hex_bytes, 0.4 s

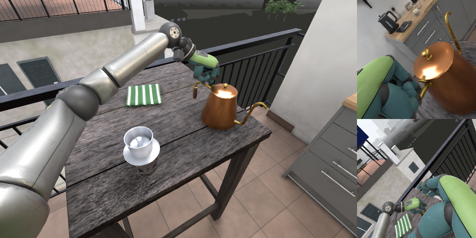R 234 -1 248, -83 30 48, 51 5 86, 96, tips 15 -12 123, 21 106 124, 4 106 125, -13 107 122, -28 104 102. L 116 336 542, 20 98 1, -98 20 -2, 0, tips 22 -45 81, 18 -47 124, 6 -43 74, -10 -40 67, -22 -39 60. Camera 457, 0 69 73, 100 0 0

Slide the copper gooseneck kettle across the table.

8008008008008008000008008008008008008008008008008008008008008008009A89EA79C800800800FFF8008008007F77F3806800800800800800800800800800
